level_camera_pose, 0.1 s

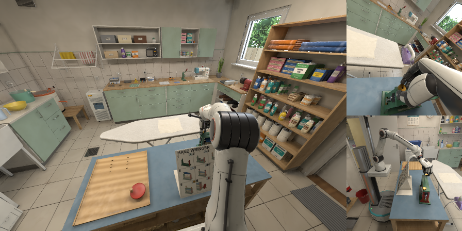R 241 614 740, 0 100 0, 39 0 92, 20, tips 27 46 176, 28 91 178, 6 84 177, -14 59 88, -31 58 79. Base. Camera 816, 0 53 85, 100 0 0
R560653435500600500539500592020t500500500i500500500m500500500r500500500l500500500 B500500500

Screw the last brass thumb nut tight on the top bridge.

R560653435500600500539500592003t504505499i497498500m497496500r500500499
